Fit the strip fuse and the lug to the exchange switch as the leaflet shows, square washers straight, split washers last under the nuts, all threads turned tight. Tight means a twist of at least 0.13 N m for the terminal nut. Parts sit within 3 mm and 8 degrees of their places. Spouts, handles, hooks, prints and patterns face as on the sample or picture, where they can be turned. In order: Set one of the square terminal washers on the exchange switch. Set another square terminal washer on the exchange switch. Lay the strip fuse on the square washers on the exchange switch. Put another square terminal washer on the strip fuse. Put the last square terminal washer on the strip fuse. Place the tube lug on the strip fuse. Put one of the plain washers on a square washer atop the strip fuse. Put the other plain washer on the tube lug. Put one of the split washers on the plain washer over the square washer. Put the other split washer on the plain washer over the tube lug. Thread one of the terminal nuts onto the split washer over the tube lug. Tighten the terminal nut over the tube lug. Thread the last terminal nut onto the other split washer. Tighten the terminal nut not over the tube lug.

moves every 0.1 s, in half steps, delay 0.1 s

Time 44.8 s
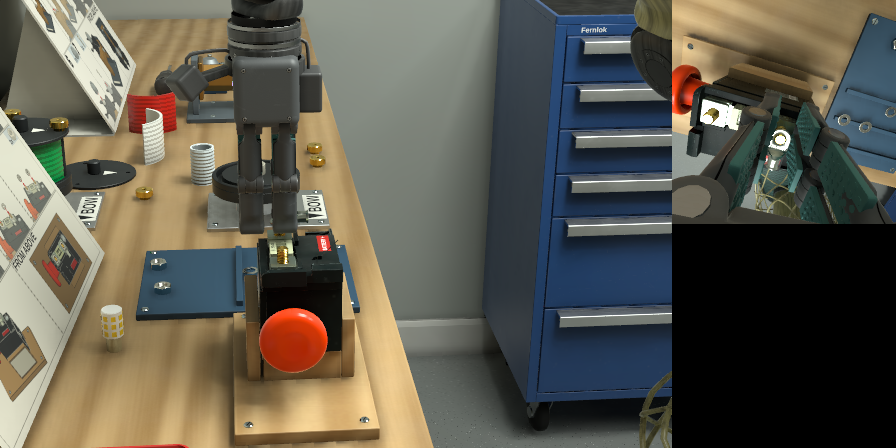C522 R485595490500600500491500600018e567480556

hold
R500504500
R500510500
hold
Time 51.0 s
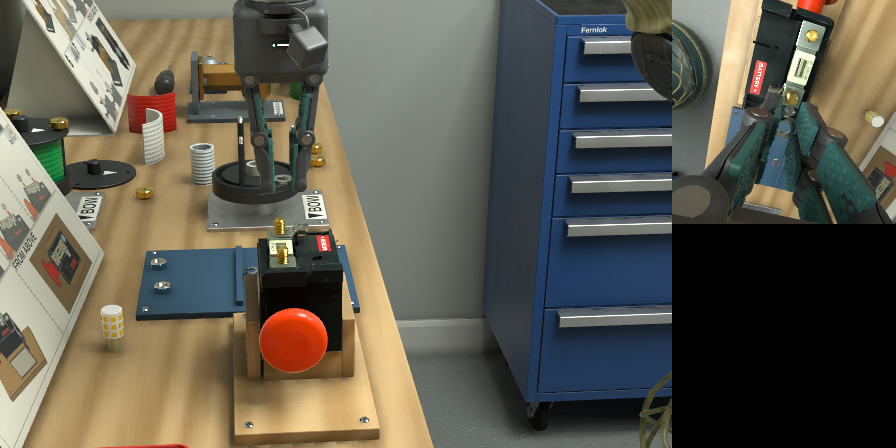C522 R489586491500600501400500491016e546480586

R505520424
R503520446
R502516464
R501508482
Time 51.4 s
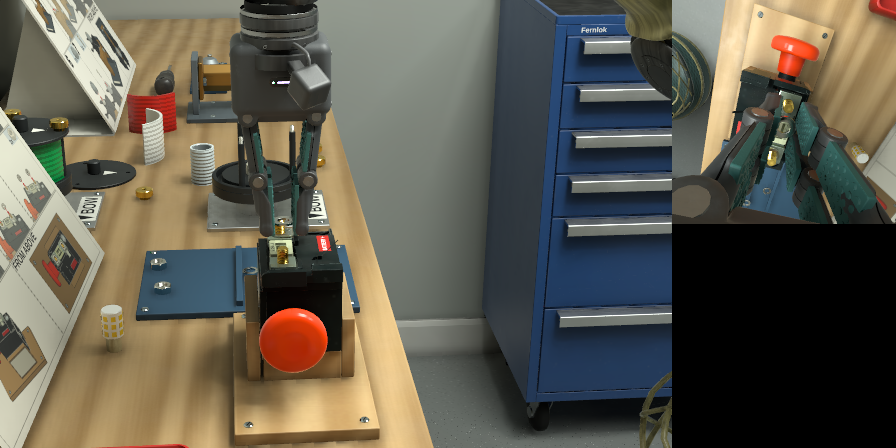C522 R490591476500600501400500491016e544486573

hold
hold
hold
R500512500
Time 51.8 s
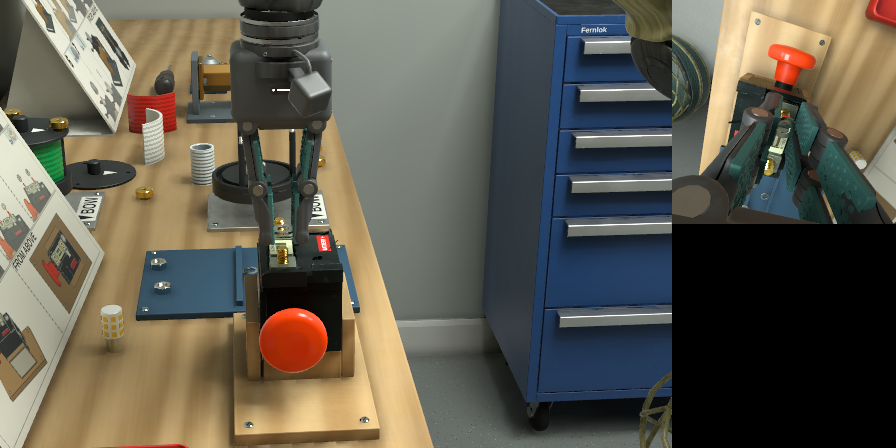C522 R489591474500600500400500491016e544487571

R500524500
R500526500
R500518500
R500508500
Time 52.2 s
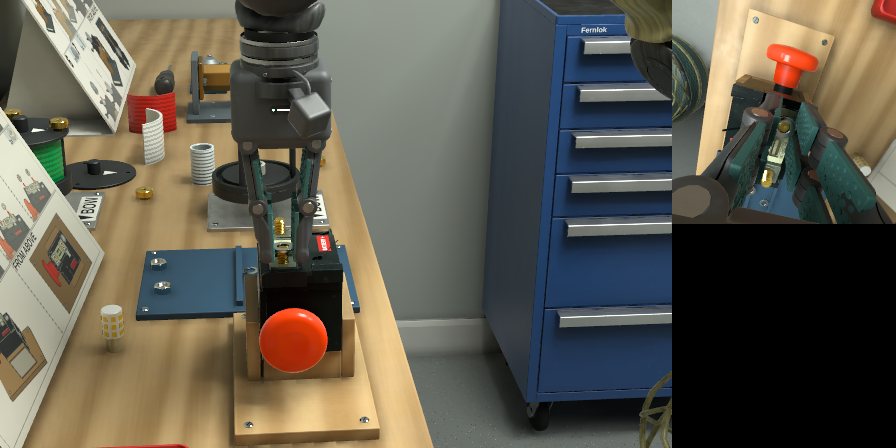C522 R489596474500600500400500491016e543488570

hold
hold
R500502500
R500506500
hold
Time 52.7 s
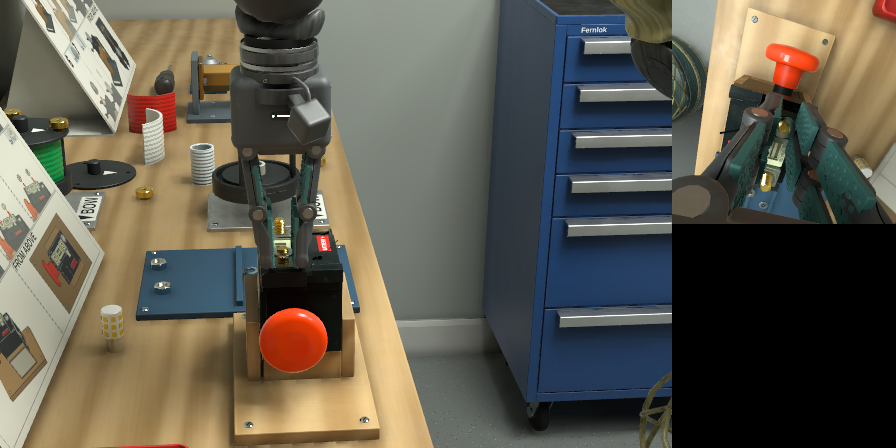C522 R489597474500600500400500491016e543488570

hold
R502500500
hold
R500500500500498500513
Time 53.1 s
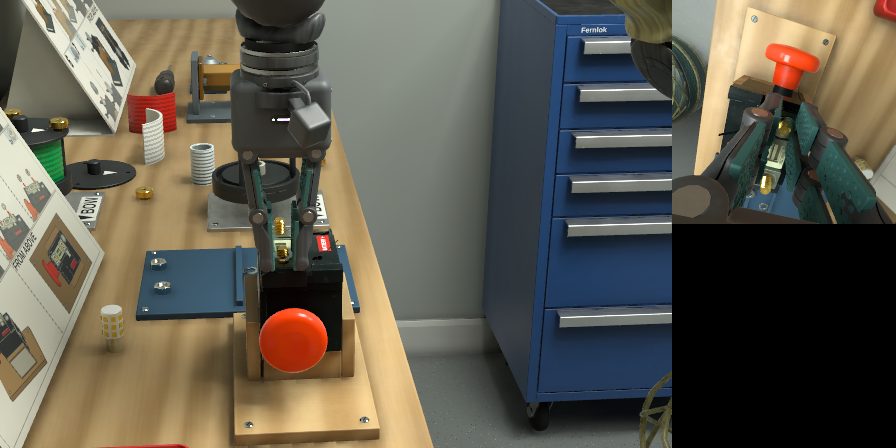C522 R489597474500600500400500491016e542489570

hold
R500500500500500500500
hold
R502496500
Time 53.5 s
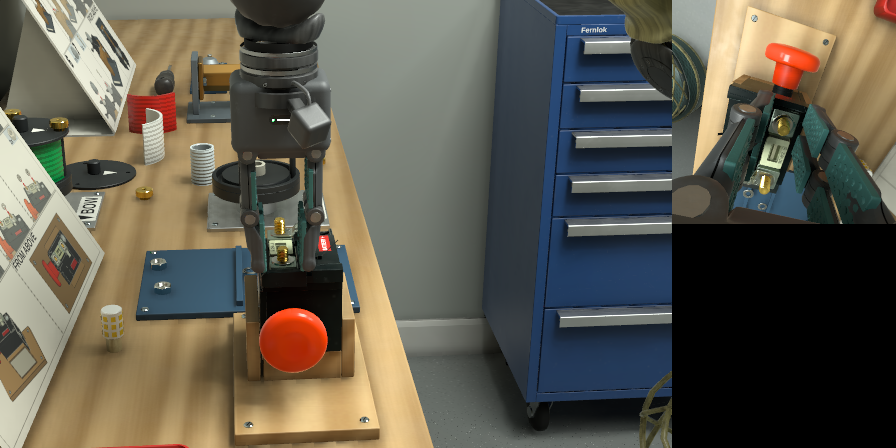C522 R489597474500600500400500490029e542489570

R502478502
R500458512
R498452546
R498462583
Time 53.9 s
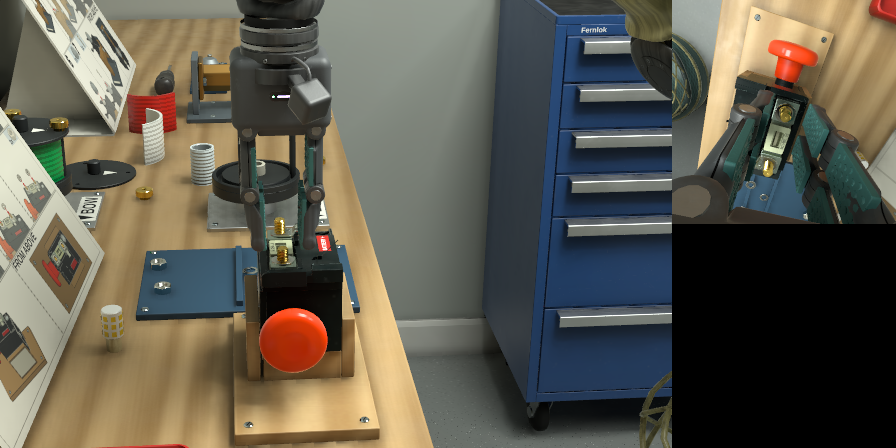C522 R489591477500600500400500490029e544487572

R494478605
R494496608
R497518603
R497540599
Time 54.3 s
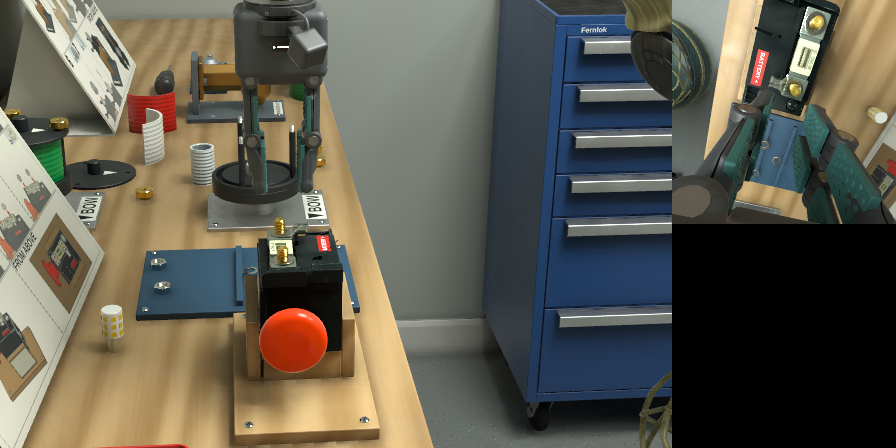C522 R488588499500600499400500491029e546480589

R496564584e485504552
R495582566e477514531
R497590544e473518506
R500586524e474520487
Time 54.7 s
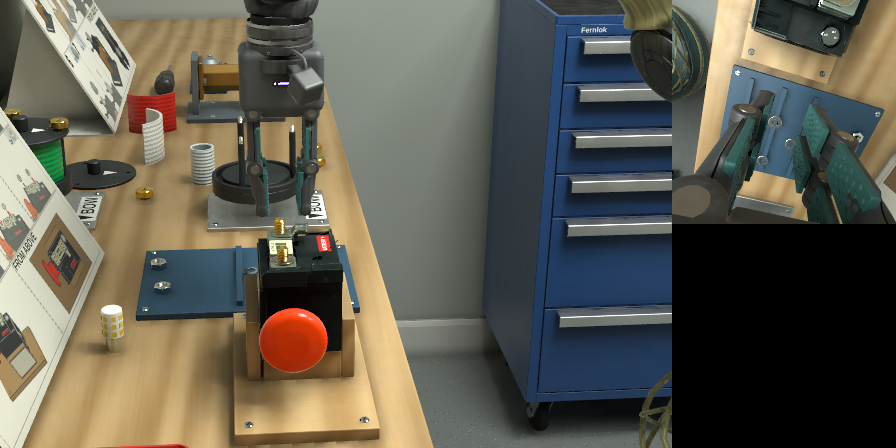C522 R488601515500600499400500491029e543480601

R502570513e477518482
R501550504e485514483
R500526500e492508488
R500508500e499504496
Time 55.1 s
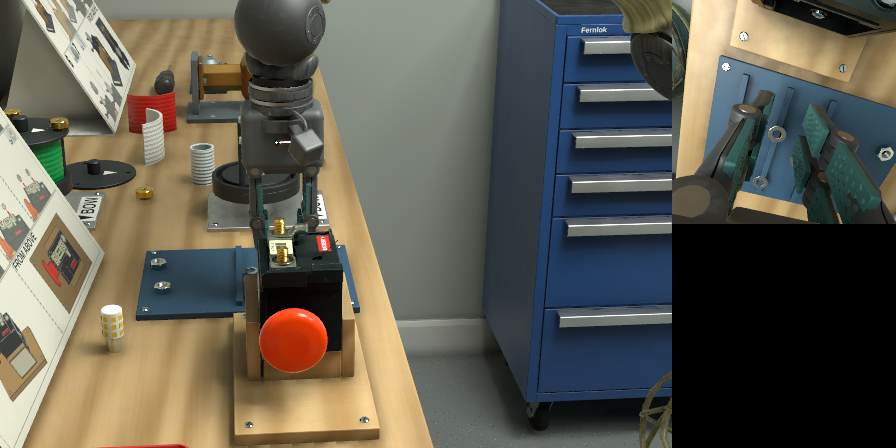C522 R488617519500600500400500490029e538484598

hold
hold
R500504514
R499514530
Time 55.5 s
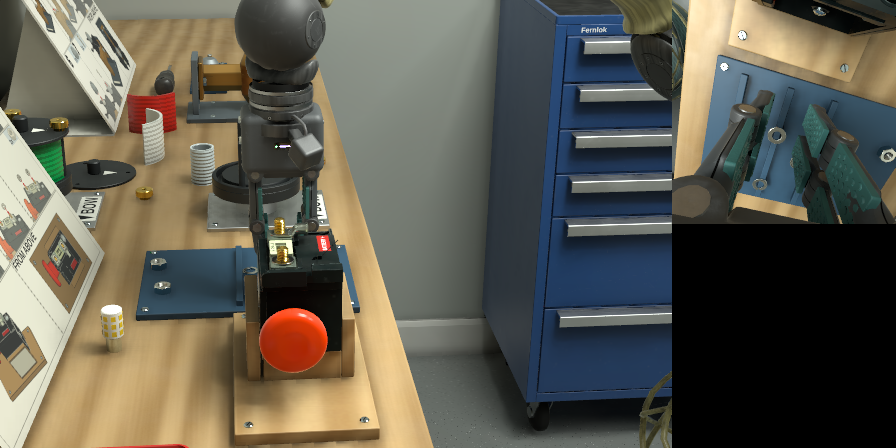C522 R487618519500600500400500490029e538484598

R496524534
R498530526
R500530514
R499524504
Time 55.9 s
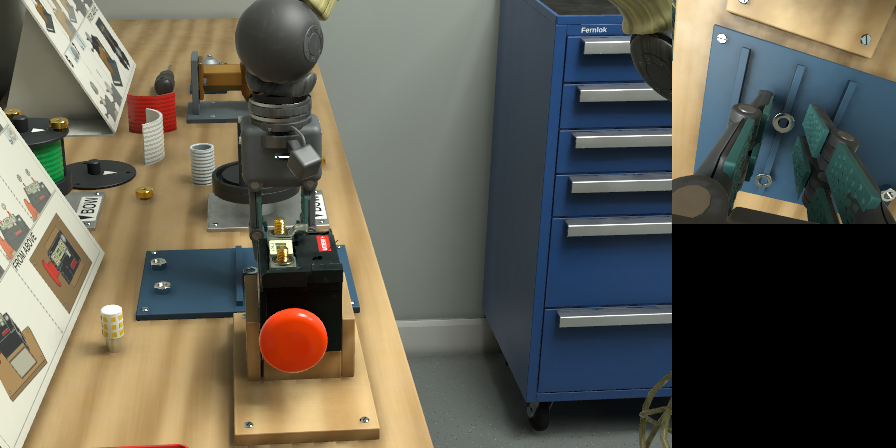C522 R487623525500600500400500490029e536485600

R500514500
hold
hold
hold
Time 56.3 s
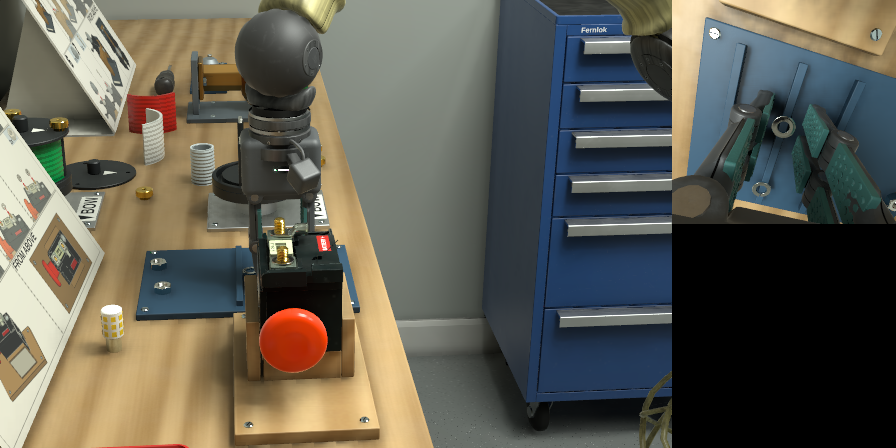C522 R487626526500600500400500490029e535486599

hold
R502500500500500500472
hold
hold
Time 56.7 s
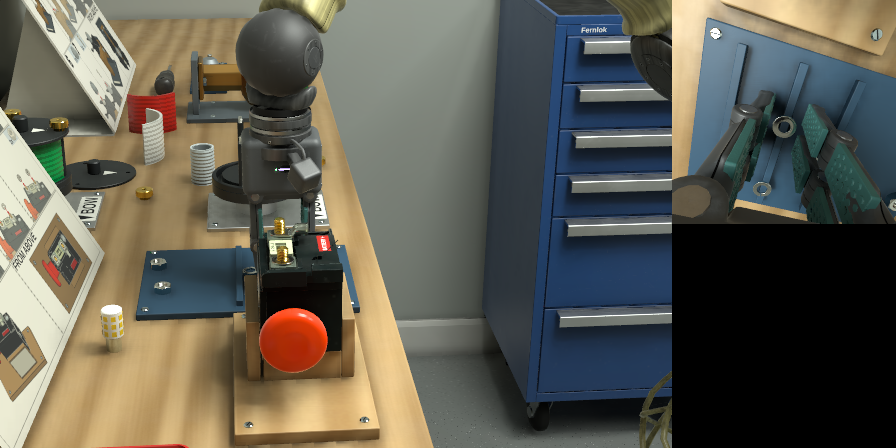C522 R487626526500600500400500490028e535486599

hold
hold
hold
R500478498500502500500
R500454498500508500500
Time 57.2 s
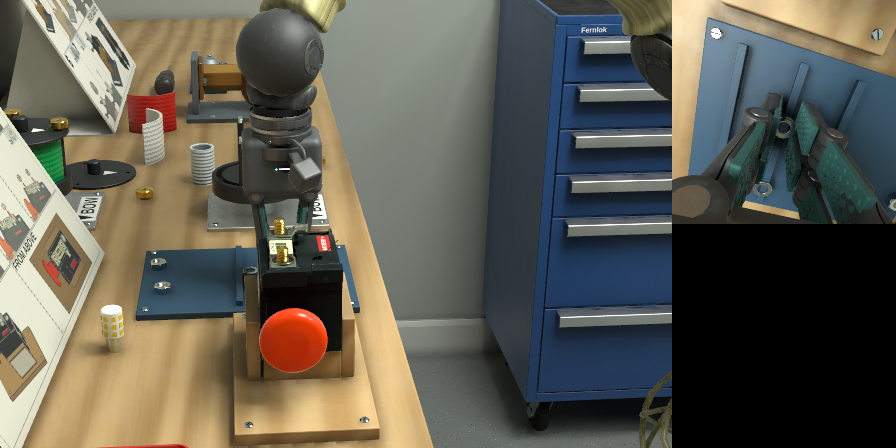C522 R487626526500600500400500490016e535486599

R501428494500530500500
R500410486500554500500
R502406474502572500500
R504414462502582500500e571462449
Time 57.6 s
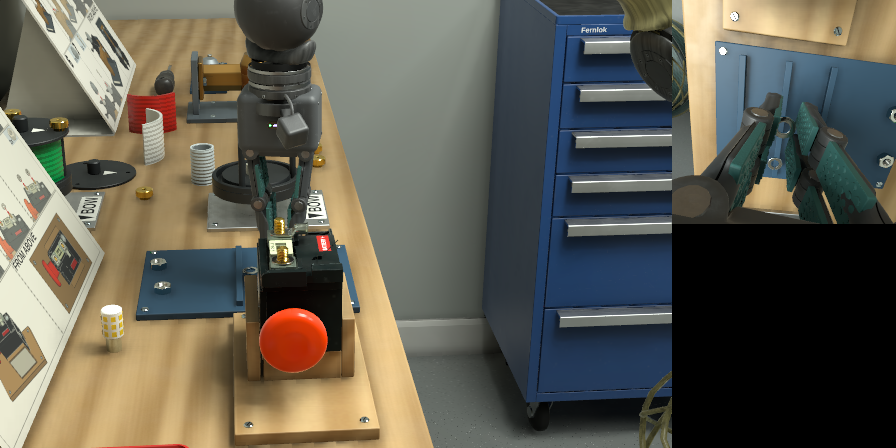C522 R487614525500600499400500507016e544479600

R503426448500584500500e566472434
R500440439500584498500
R502454427500586498500
R504468416500584500500
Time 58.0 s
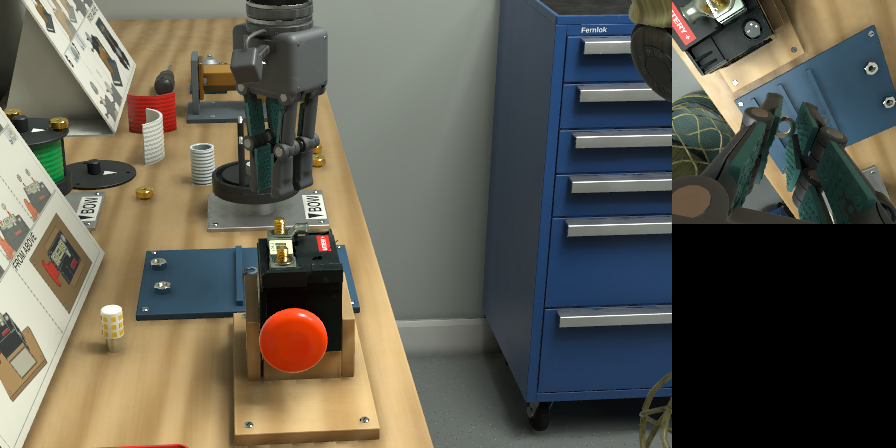C522 R487596516500600500423500564016e559473585

R503482413500574500500
R502494417500564500500
R502504438500546500500
R503506456498528502500
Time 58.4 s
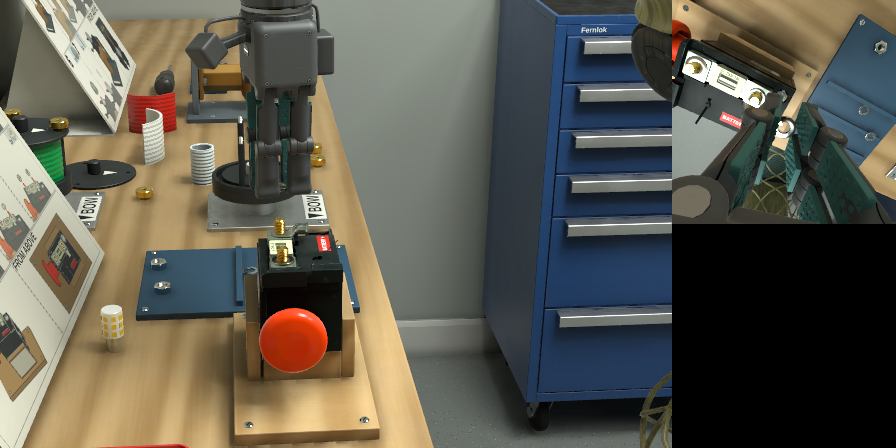C522 R488590496500600501478499597016e569476563

R501502480498514502500
R501500496
hold
hold
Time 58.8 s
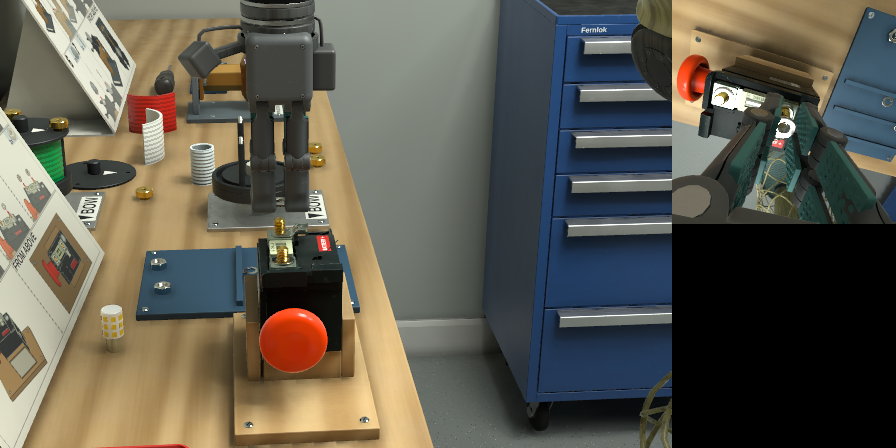C522 R488590490500600500491500600016e571478557

R500512500
R500524502
R500526502
R500518500
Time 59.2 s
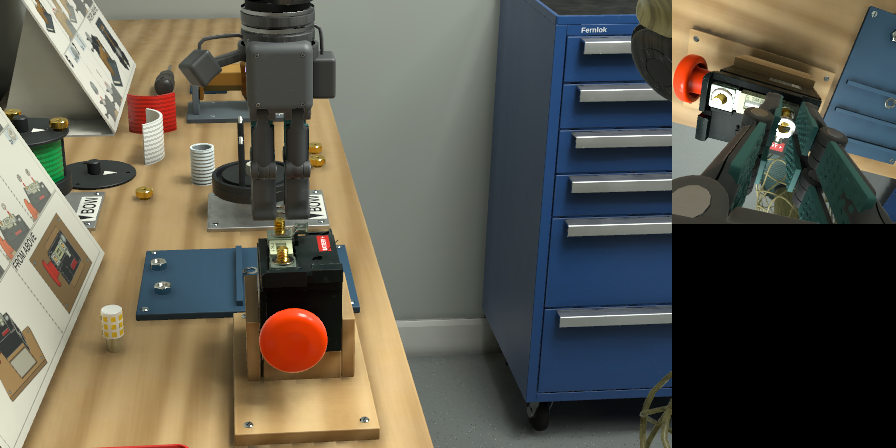C522 R488593490500600500491500600016e571478556

hold
hold
R500500500
hold
hold
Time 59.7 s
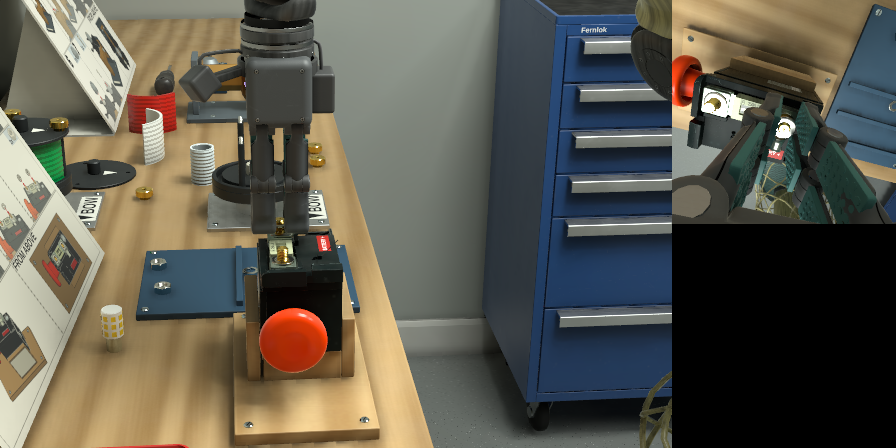C522 R488596490500600500491500600016e570479556

R502504500
R502508500
R500508500
hold
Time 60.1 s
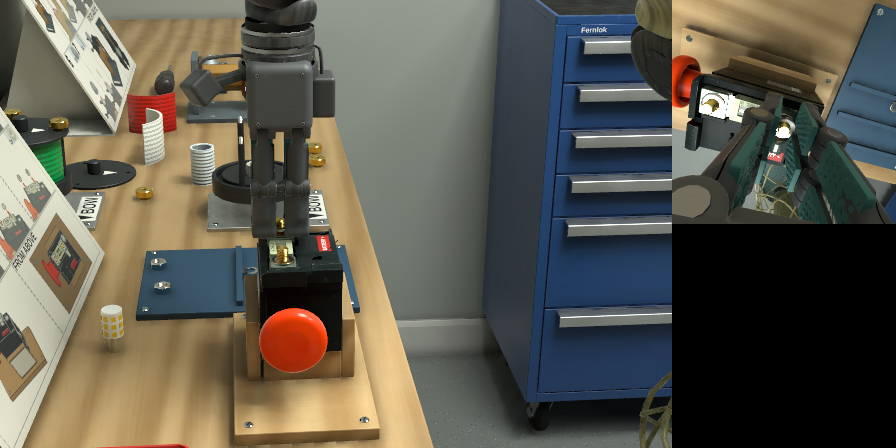C522 R488597490500600500491500600016e570479555

hold
R500500500500500500511
hold
hold
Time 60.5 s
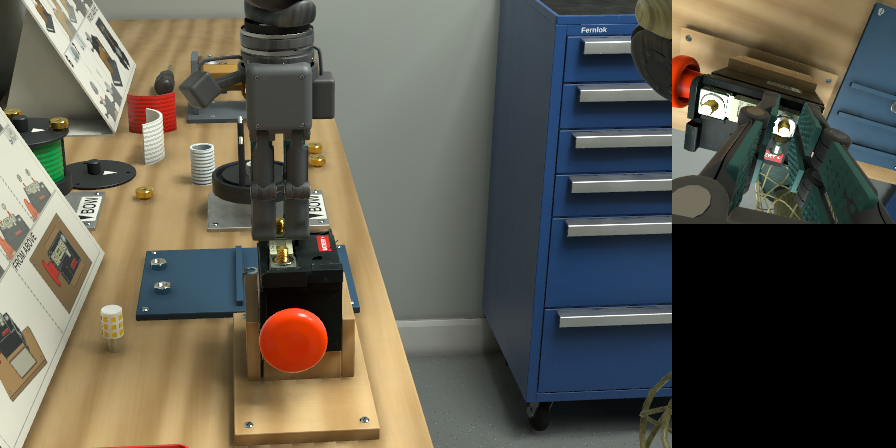C522 R488597490500600500491500600027e569479555

hold
R502496500
R502478500
R501460508500496500500
R499460542500474500500
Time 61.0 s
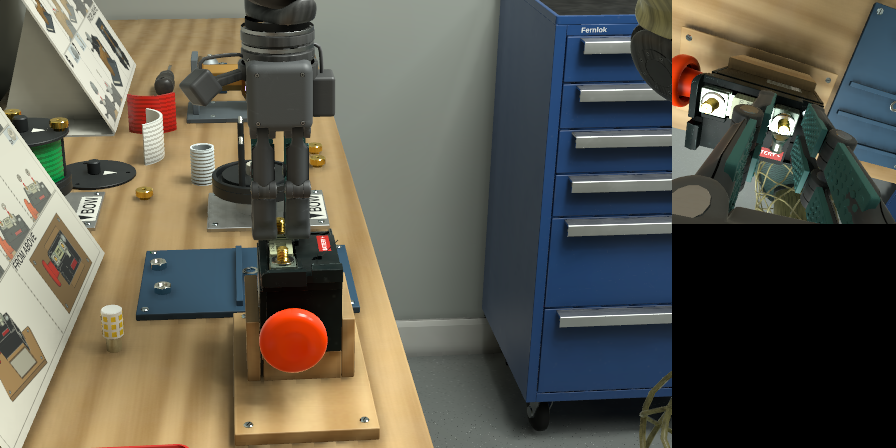C522 R488596490500600500491500600027e570479556

R497480579500450500500
R494504598500432500500
R494524598500418500500
R497536591500412500500
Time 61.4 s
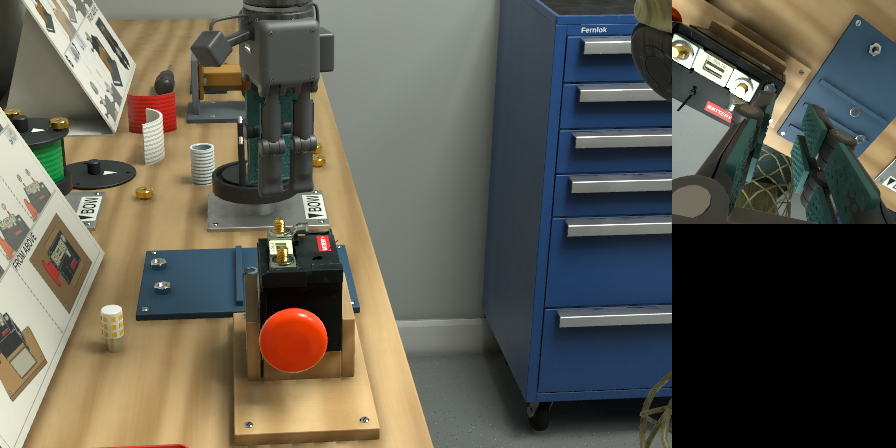C522 R487591504499600500459500591027e567473572

R497542587500412500500
R496548583502412500500
R497558579502414500500
R497566566500422500500
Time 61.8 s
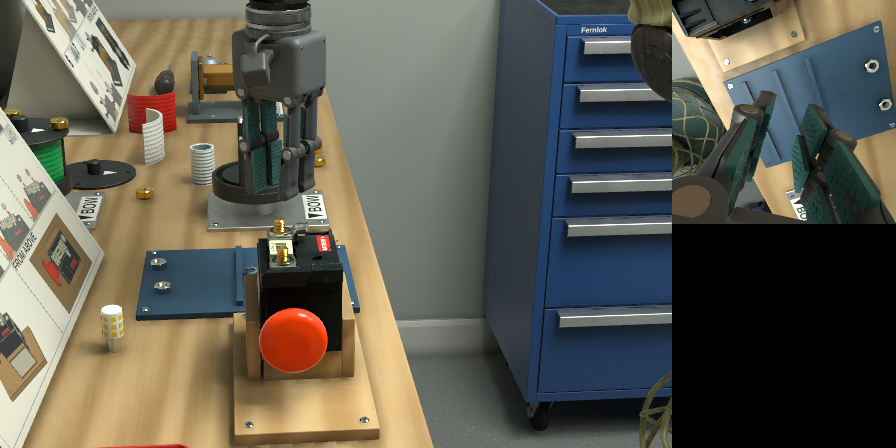C522 R487599521500600499415500553027e553474596

R497568554500434500500
R499558532502454500500
R502544513502472500500e469522515
R502524502500486500500
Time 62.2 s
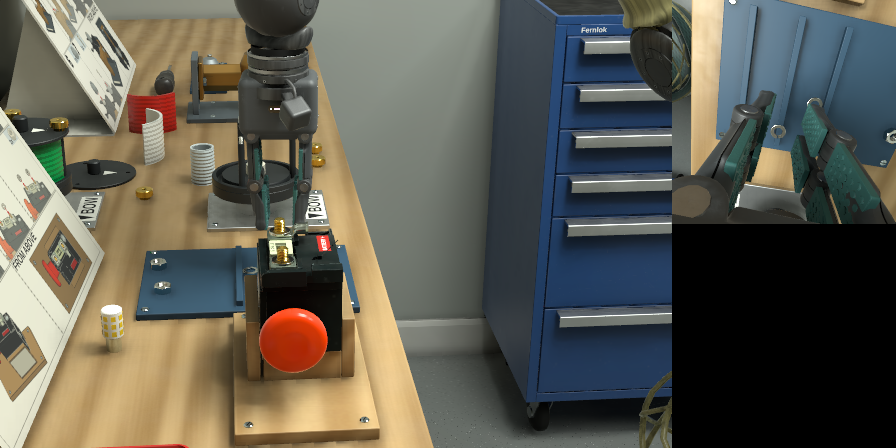C522 R486614536500600500400500497027e541480610

hold
hold
hold
hold
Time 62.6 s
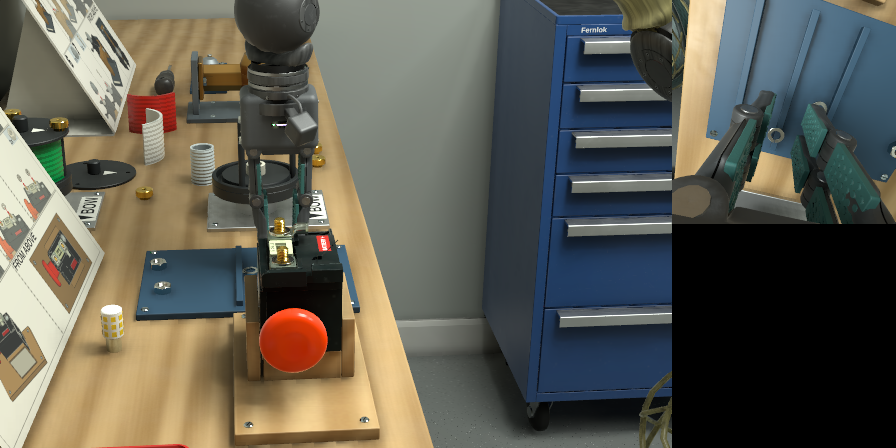C522 R486617536500600500400500491027e539482612

hold
R499506516
R499514530
R499524532
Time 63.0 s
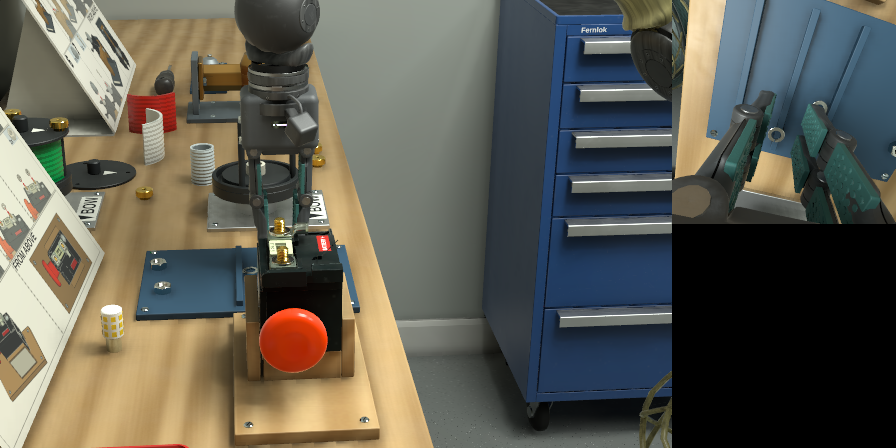C522 R486617536500600500400500491027e539482612

R498530526
R500532514
R501526504
R502514500
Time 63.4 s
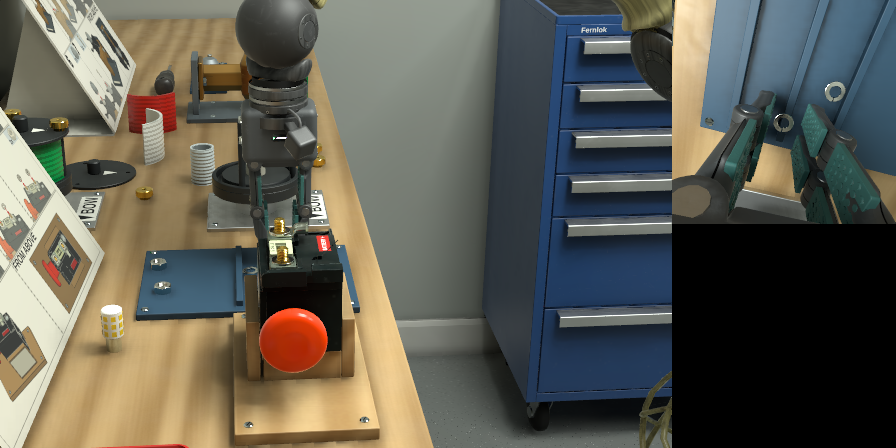C522 R486624543501600500400500491027e537484614

hold
hold
hold
hold
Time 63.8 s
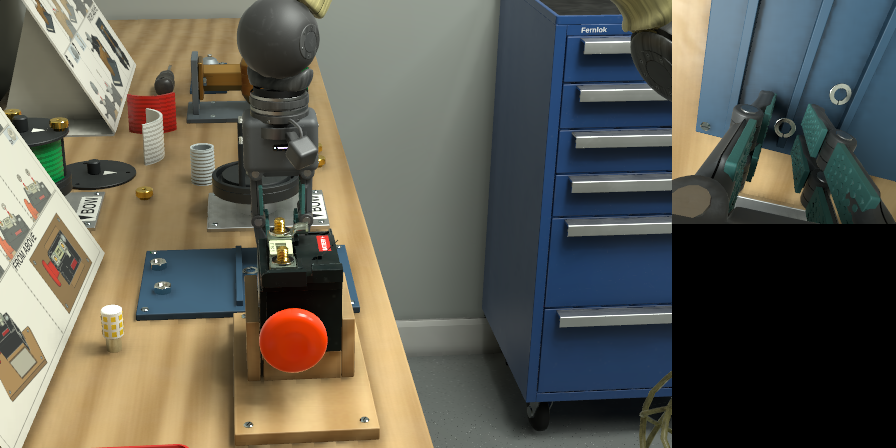C522 R486626543500600500400500491027e536484613

R500500500500500502474
hold
hold
hold
hold
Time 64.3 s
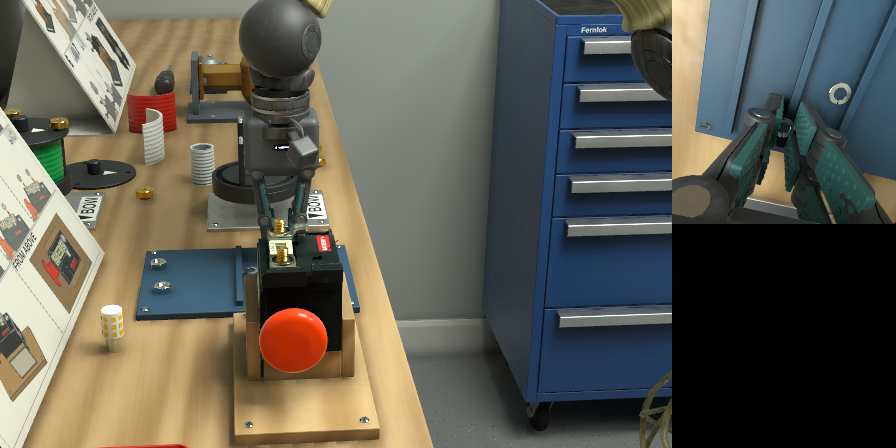C522 R486626543500600500400500491013e536484613

hold
R500478498
R501454494
R503430482
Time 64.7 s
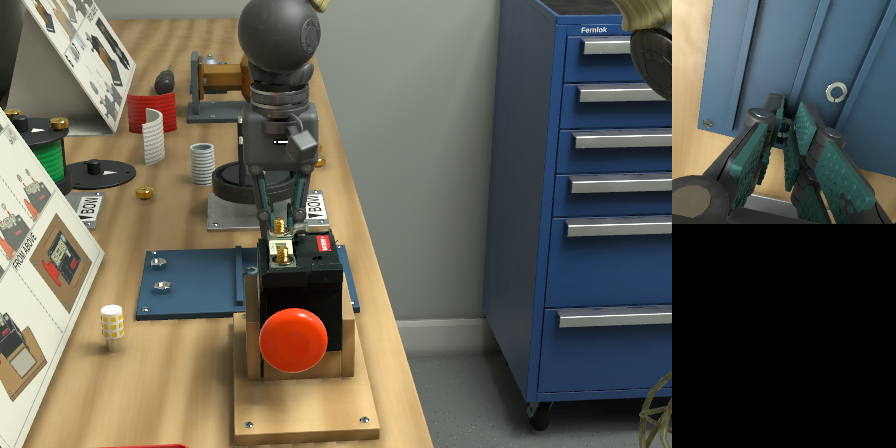C522 R486624543500600499400500491013e537483613

R504416466
R505416444
R504424428
R504438417
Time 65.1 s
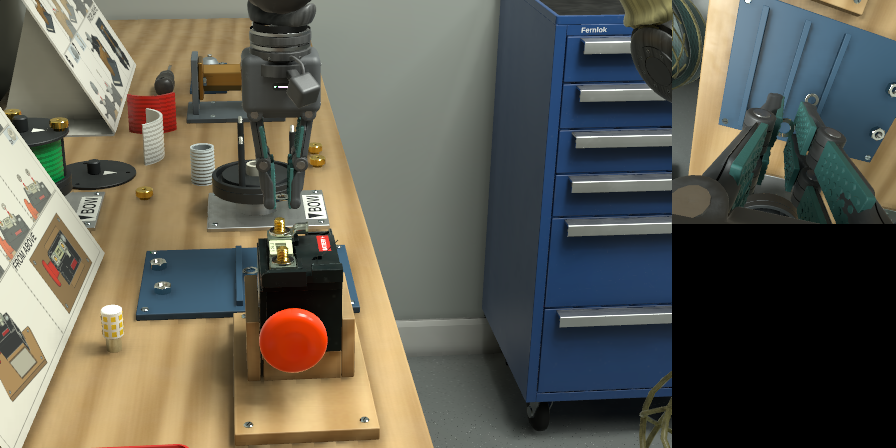C522 R486607536499600499400499491013e544478614

R505446410500500498500
R506454404
R507462402
R507468402e496510439
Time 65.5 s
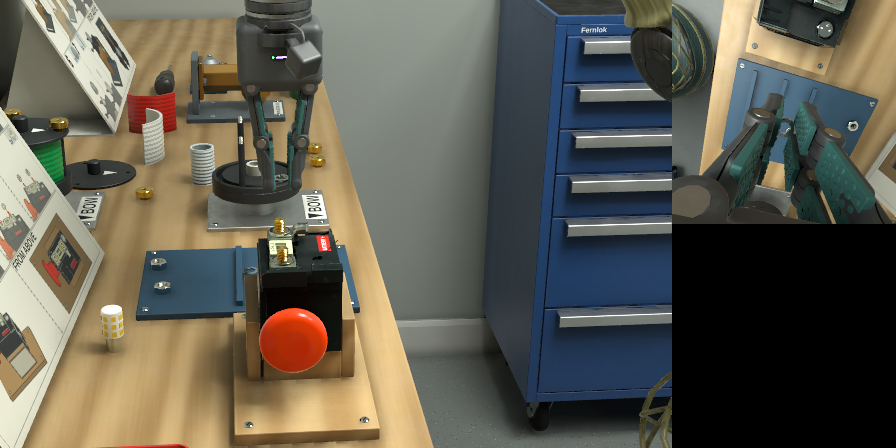C522 R487594514500600500400500491013e546477602

R507472400
R507480398
R508486396
R506496404
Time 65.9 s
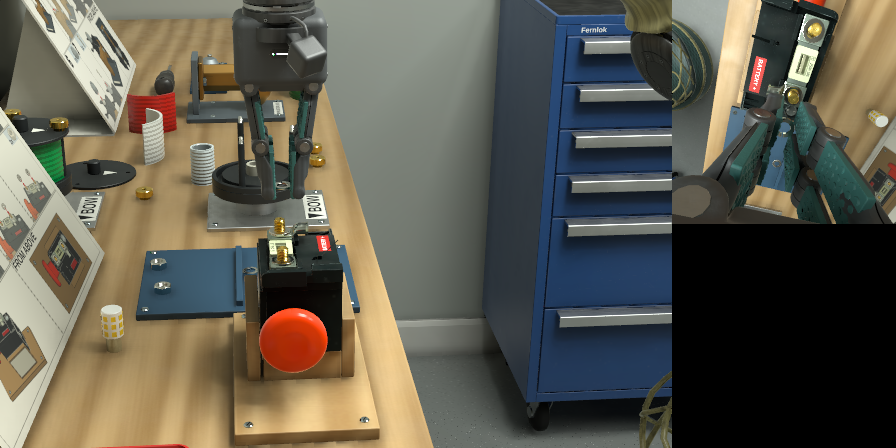C522 R489588491500600501400500491013e546480587

R506504418
R504514442
R502520464
R500514486
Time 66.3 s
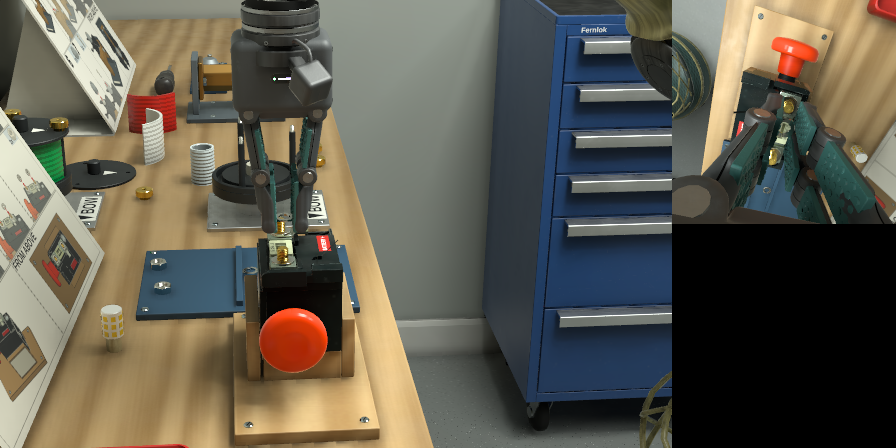C522 R490590475500600501400500491013e545486572

R500504498
hold
R500500500
R500502500
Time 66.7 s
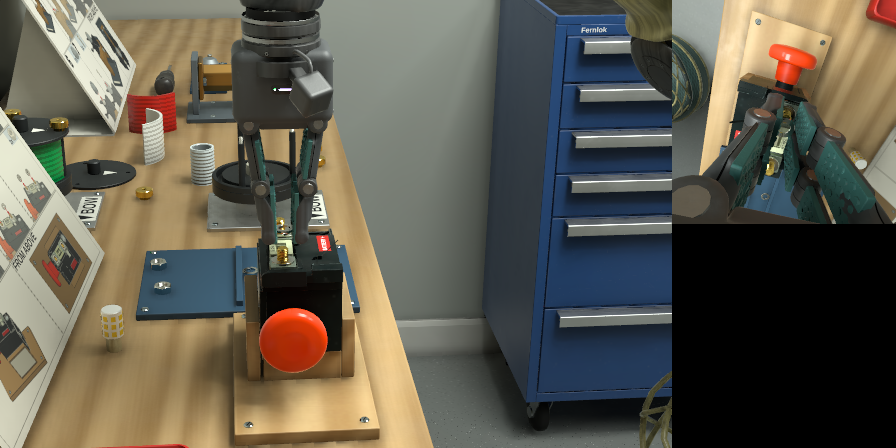C522 R490591474500600500400500491013e545487571

R500512500
R500522500
R500524498
R498518500
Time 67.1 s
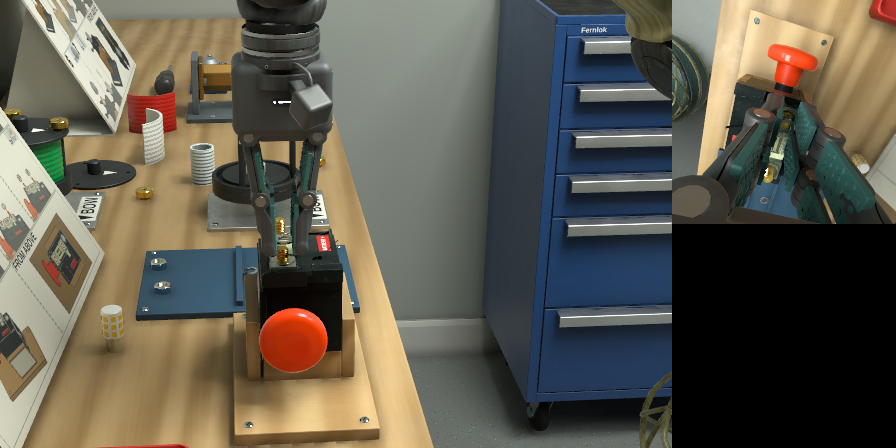C522 R490594474500600500400500491013e544487570

R500508500
hold
hold
R500502500
R500506500
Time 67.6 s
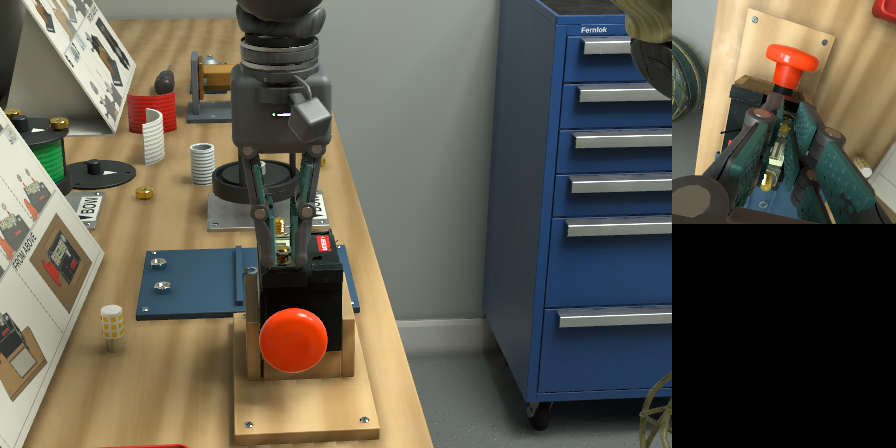C522 R489596474500600500400500491013e543488569

hold
hold
hold
hold
hold
